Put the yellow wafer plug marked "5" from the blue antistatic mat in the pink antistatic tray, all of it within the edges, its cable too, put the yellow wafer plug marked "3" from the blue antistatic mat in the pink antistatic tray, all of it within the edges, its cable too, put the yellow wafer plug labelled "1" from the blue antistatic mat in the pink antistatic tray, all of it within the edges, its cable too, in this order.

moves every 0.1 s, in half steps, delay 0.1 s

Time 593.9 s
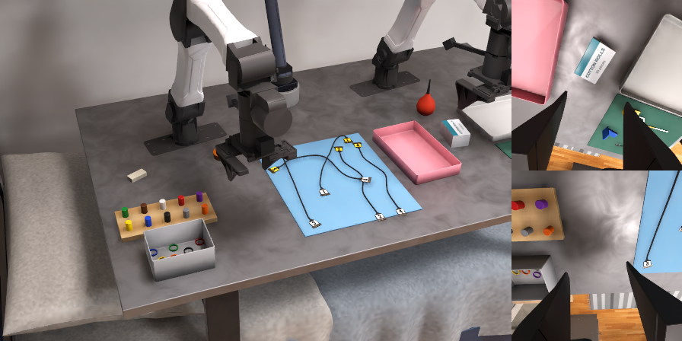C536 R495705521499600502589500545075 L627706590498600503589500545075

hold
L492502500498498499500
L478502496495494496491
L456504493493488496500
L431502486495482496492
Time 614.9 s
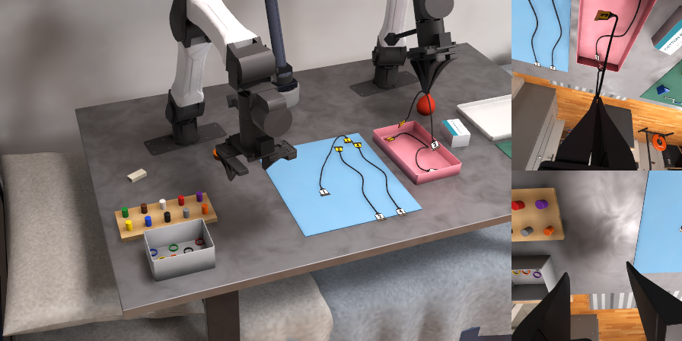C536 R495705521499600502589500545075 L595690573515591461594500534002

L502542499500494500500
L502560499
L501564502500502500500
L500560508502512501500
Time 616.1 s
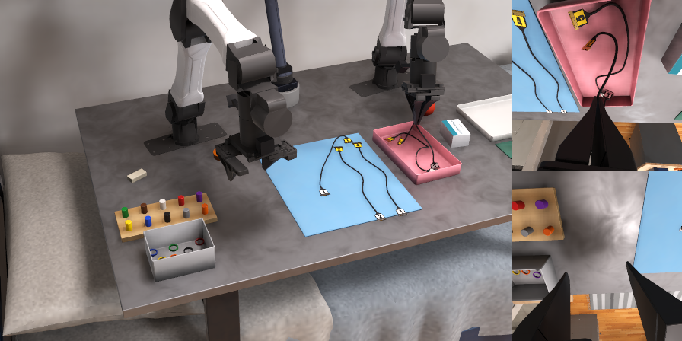C536 R495705521499600502589500545075 L594714577499595468600499492002

L501536502511540499500
L501534502511542499500
L502534501509542498500
L503534497509542496500
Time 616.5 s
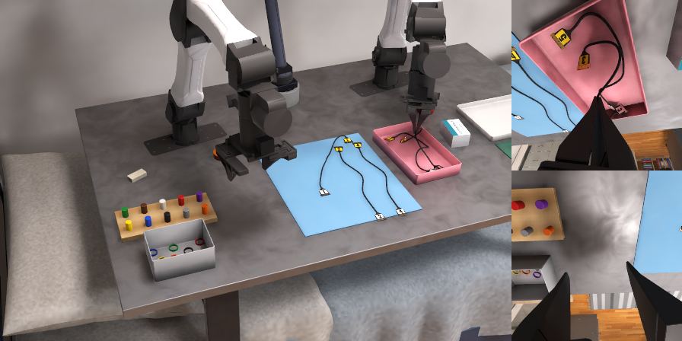C536 R495705521499600502589500545075 L594720578492597476594499465002

L506532495509540496500
L504530495509538496506
L502526494507532496500
L500522494505522497524
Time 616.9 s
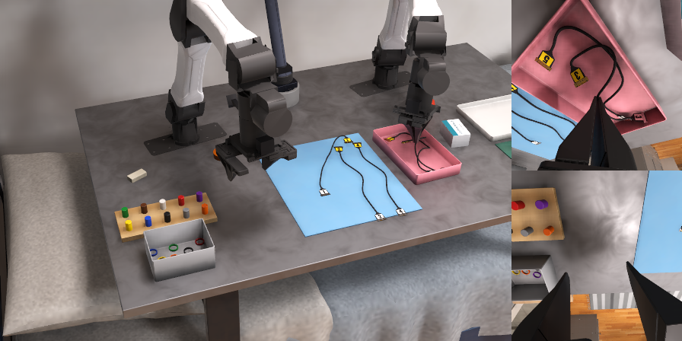C536 R495705521499600502589500545075 L595726577489598484581500442007

L497514495502504499500
L499506498502490501510
L499502498500484500500
L497502497500486500500
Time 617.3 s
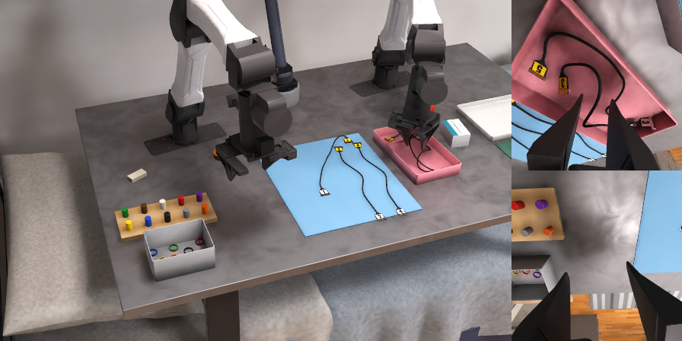C536 R495705521499600502589500545075 L594728577489598486581500441036

hold
hold
hold
hold
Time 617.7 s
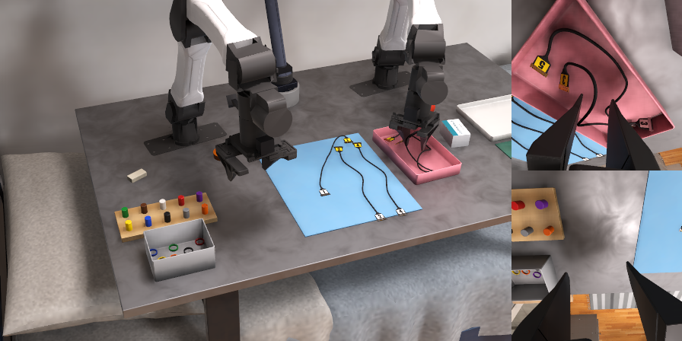C536 R495705521499600502589500545075 L594728577490598486583501445036

hold
hold
L501490496
L501476496
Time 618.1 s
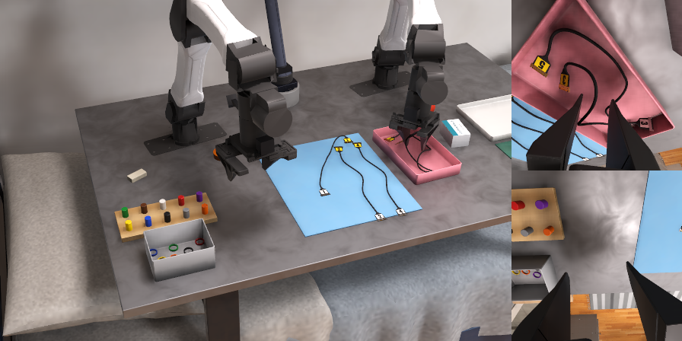C536 R495705521499600502589500545075 L594728577490598486583501445036

L493454496501498498500
L485436495501496498497
L464436494503494497500
L440448491506492495496
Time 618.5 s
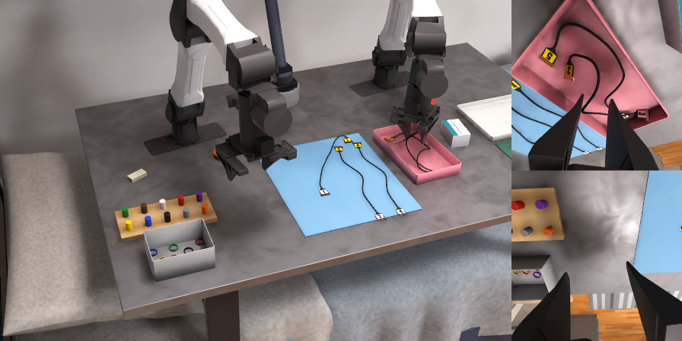C536 R495705521499600502589500545075 L593720576491599487584501446033

L414466487508490494500
L398484485512488493496
L387498486515486492500
L387506488515484492497
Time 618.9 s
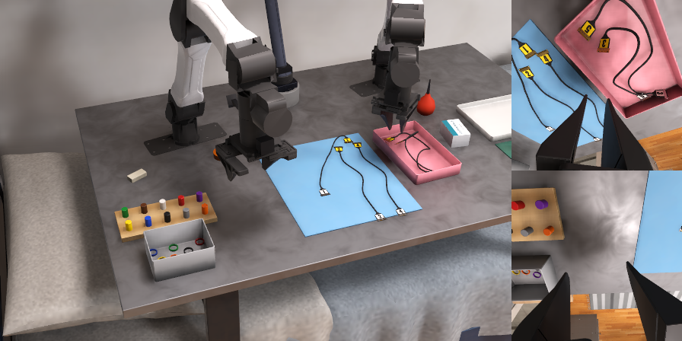C536 R495705521499600502589500545075 L576714573495600492588501452025

L386516490512484493500
L390526491508486494500
L400538493506488495500
L414544496505490497500
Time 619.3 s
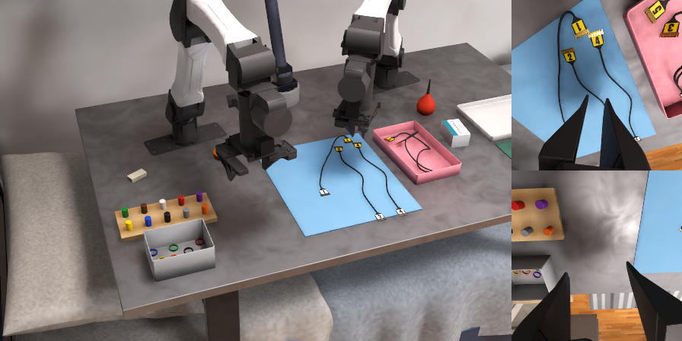C536 R495705521499600502589500545075 L555717571499600499592500461022

L436540498
L457528498501496498500
L478514498
hold
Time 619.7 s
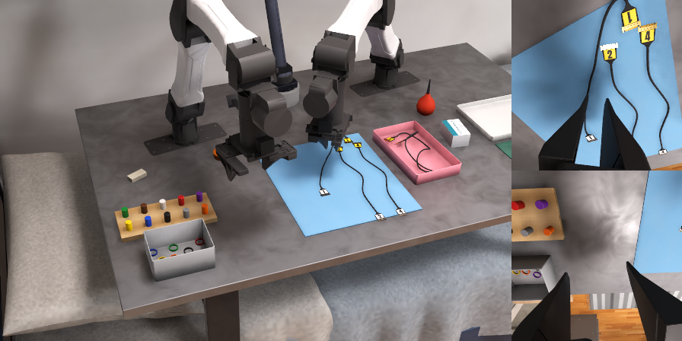C536 R495705521499600502589500545075 L545723570498600500594502467022

hold
L498504499
L498506501
L496518505
L493530508
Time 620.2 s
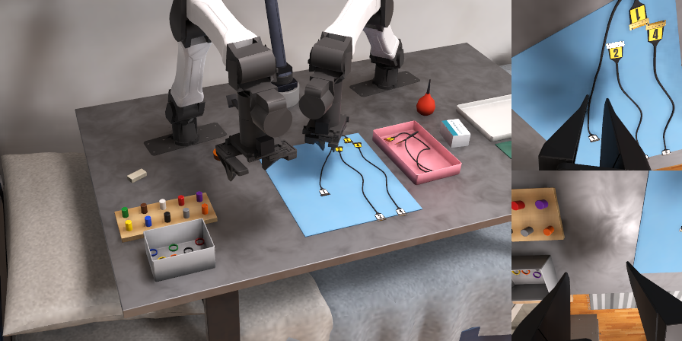C536 R495705521499600502589500545075 L544724570500600499594500465022

L493534508
L494530505500502500500
L496526499
L498524499
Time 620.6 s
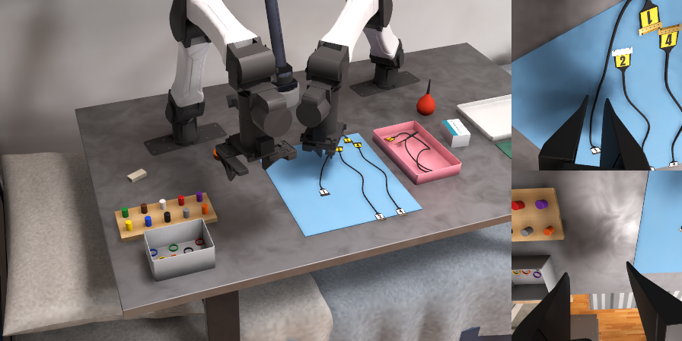C536 R495705521499600502589500545075 L543730571500600500593500464022

L498520499
L499520502
hold
hold
L499520502502500499490
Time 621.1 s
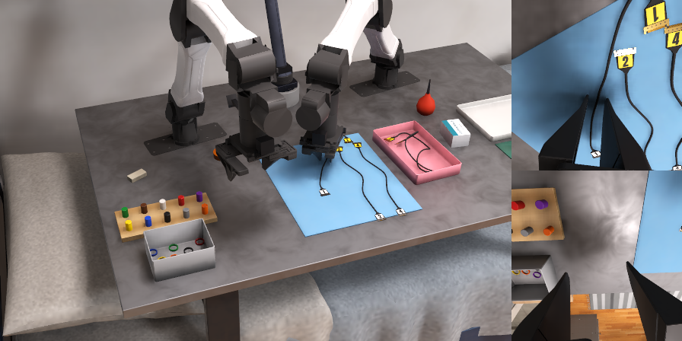C536 R495705521499600502589500545075 L542731570500600499593500464022

L499522502502500499484
hold
L501520502501502496497
hold
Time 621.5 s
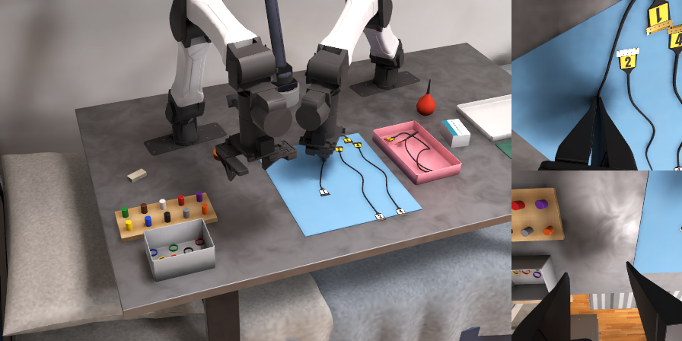C536 R495705521499600502589500545075 L542731570499600499593501464000

L504522501501500496506
hold
hold
hold
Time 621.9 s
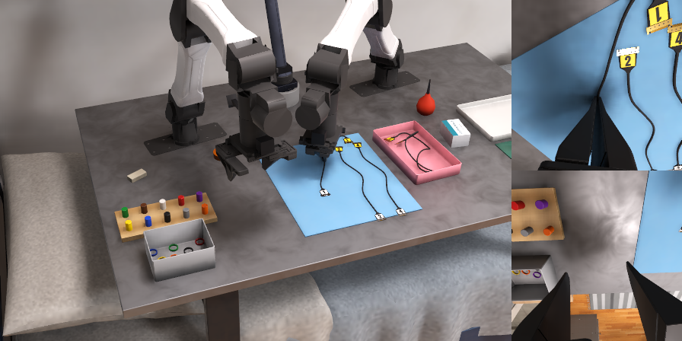C536 R495705521499600502589500545075 L542731570499600498593500464003

hold
L503514505
L503502505
L507482506
L508458509
L508436517500502500500
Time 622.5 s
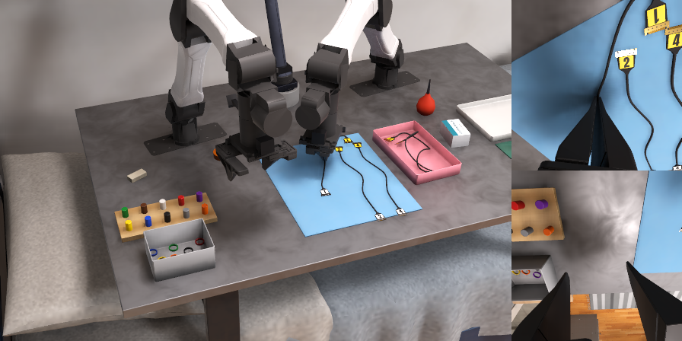C536 R495705521499600502589500545075 L543729571500600500593500465003

L512418524
L514406531495502503500
L517402534493500502500
L521404535488500505500
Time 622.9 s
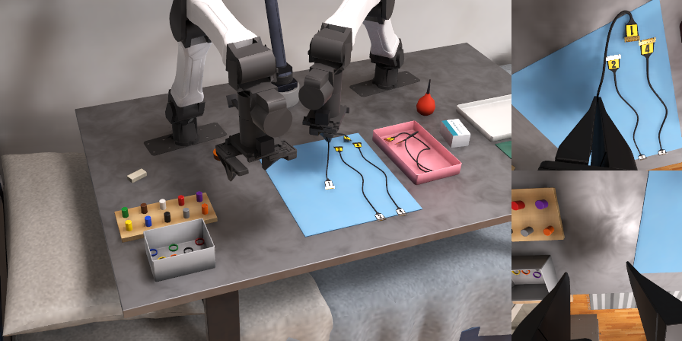C536 R495705521499600502589500545075 L546715576499600500593501464003

L525408535486498506500
L537412521483494508500
L552420507483488508500
L574432495486478506500
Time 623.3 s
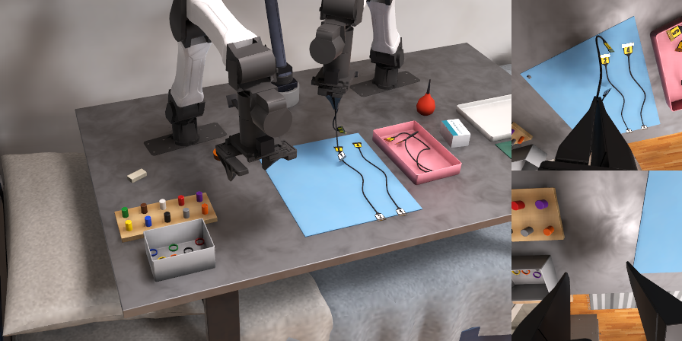C536 R495705521499600502589500545075 L551698580495599489594501466003

L589446489491470504500
L598466485493464502500
L603480484495462503500
L602490486498464501500
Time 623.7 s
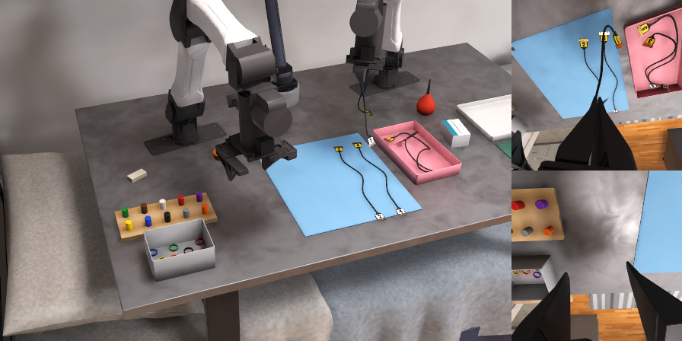C536 R495705521499600502589500545075 L567690577495598482599502486003

L604496487500464500500
L593496488500470500500
L580494490499474502500
L561496491500482500500
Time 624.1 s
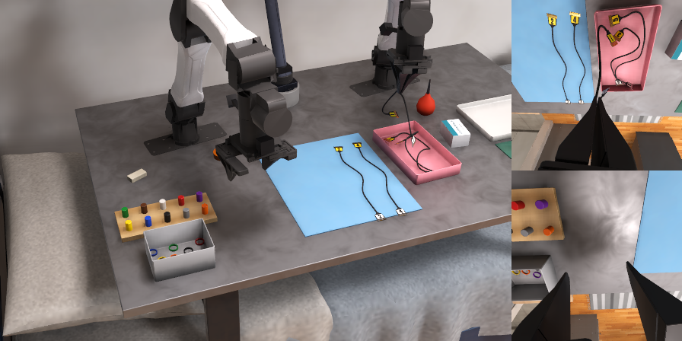C536 R495705521499600502589500545075 L587689575500598481600502510003

L546500493500490500500
L533504495500494500500
L522504496
L511504497500498500500
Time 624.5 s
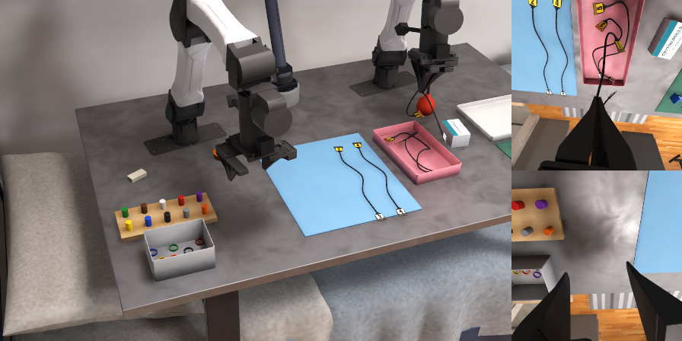C536 R495705521499600502589500545075 L594689574501598480599502515003

hold
hold
L502504499
hold
